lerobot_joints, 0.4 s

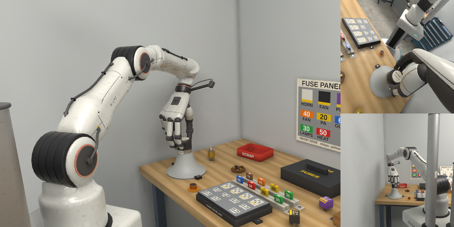R joints 0 52 53 -44 130 140, 676 -10 132, 14 -2 -99, -98 13 -15, 60, tips 21 26 177, 34 107 178, 9 107 178, -14 57 93, -30 55 84. Torso joints 562. Base. Camera -452 -544 536, 86 45 -22, 44 -89 -7
{"j1.pos": 0.1, "j2.pos": 52.2, "j3.pos": 52.6, "j4.pos": -43.6, "j5.pos": 130.3, "j6.pos": 140.1, "grip.pos": 44, "thumb_x.pos": 21.4, "thumb_y.pos": 25.7, "thumb_z.pos": 176.8, "index_x.pos": 33.6, "index_y.pos": 107.1, "index_z.pos": 178.1, "middle_x.pos": 8.7, "middle_y.pos": 107.2, "middle_z.pos": 178.1, "ring_x.pos": -14.3, "ring_y.pos": 57.3, "ring_z.pos": 93.4, "little_x.pos": -30.4, "little_y.pos": 55.0, "little_z.pos": 84.3, "t1.pos": 561.6, "forward.pos": 0.0, "left.pos": 0.0, "turn_left.pos": 0.0}

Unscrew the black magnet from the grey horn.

{"j1.pos": -0.9, "j2.pos": 51.0, "j3.pos": 54.4, "j4.pos": -46.1, "j5.pos": 128.8, "j6.pos": 133.2, "grip.pos": 28, "thumb_x.pos": 22.5, "thumb_y.pos": 42.0, "thumb_z.pos": 174.9, "index_x.pos": 32.7, "index_y.pos": 97.2, "index_z.pos": 177.2, "middle_x.pos": 8.7, "middle_y.pos": 97.4, "middle_z.pos": 176.4, "ring_x.pos": -13.9, "ring_y.pos": 57.4, "ring_z.pos": 92.7, "little_x.pos": -29.4, "little_y.pos": 56.0, "little_z.pos": 83.3, "t1.pos": 561.6, "forward.pos": -0.1, "left.pos": 0.0, "turn_left.pos": 0.0}
